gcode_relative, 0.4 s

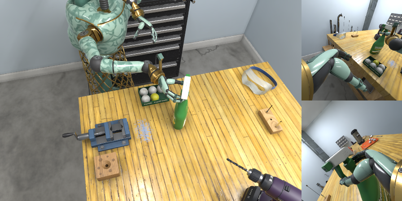R 643 -255 210, 95 31 -7, 32 -95 0, 58, tips 13 3 105, 18 74 105, 3 73 105. L 317 -32 168, 25 -75 -61, -91 -39 11, 81, tips 13 10 103, 18 -89 104, 3 -89 105. Camera 809 -797 936, -29 49 -82, 86 52 1

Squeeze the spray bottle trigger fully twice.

T1 G91 G1 X-0.4 Y-0.6 Z0.2 A0.0 B0.0 C0.0 S24.3
T1 M100 (thumb) 1.9 23.4 -4.2
T1 M100 (index) 0.2 -10.9 -1.5
T1 M100 (middle) 0.0 -2.8 -0.9
T2 G91 G1 X0.2 Y-0.3 Z-0.1
